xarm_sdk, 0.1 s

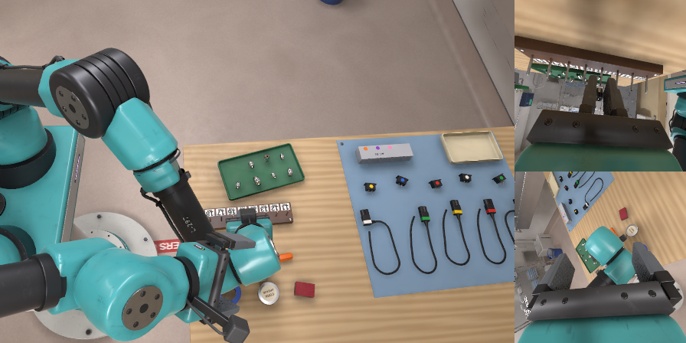R 554 -254 304, 70 21 -69, -25 -82 -51, 94. L 597 -84 58, -2 65 -76, -100 -5 -1, 15. Camera 530 -365 891, 11 43 -89, 99 -7 9
right.set_servo_cartesian([554.4, -254.2, 304.2, -143.5, -31.3, -38.2])
right.set_gripper_position(850)
left.set_servo_cartesian([597.2, -83.6, 57.7, -179.0, 40.4, -86.5])
left.set_gripper_position(132)

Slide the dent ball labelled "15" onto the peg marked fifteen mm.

left.set_servo_cartesian([597.2, -83.6, 53.7, -179.0, 40.4, -86.6])
left.set_gripper_position(100)
